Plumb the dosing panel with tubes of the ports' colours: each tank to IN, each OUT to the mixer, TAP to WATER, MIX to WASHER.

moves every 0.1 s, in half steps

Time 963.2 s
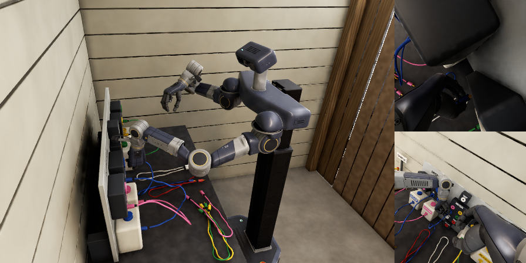C530 R471652565489596474413478456024t515527624i523566625m507566625r490540566l479540559e496654654 L423703526463561570484422560008t514464623i523439625m506441624r490457556l478458551e506668475

L503498497
L502496496
hold
hold
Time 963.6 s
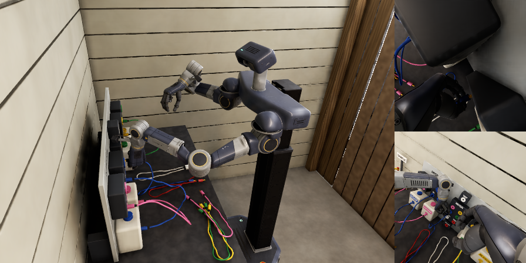C530 R471652565489596474413478456024t515527624i523566625m507566625r490540566l479540559e496654654 L423703526463561570485422560008t515464623i523439625m506441624r490457556l478458551e506669475

L499500496
L497502497
L499504498
L499504498
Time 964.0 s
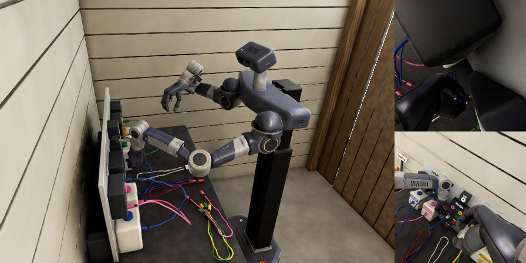C530 R471652565489596474413478456024t515527624i523566625m507566625r490540566l479540559e496654654 L423704526463561570485422560008t514464623i523440625m506440625r490457556l478458551e506669475

L498502501
hold
L498498501
L500494500
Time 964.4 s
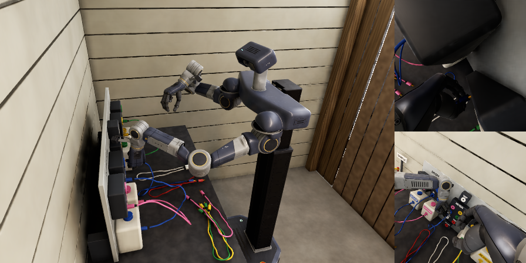C530 R471652565489596474413478456024t515527624i523566625m507566625r490540566l479540559e496654654 L422704526463561570484422560008t514463623i523440625m506440625r490457556l478458551e506669476

L499494498
L499494496
L496492495
L495490494
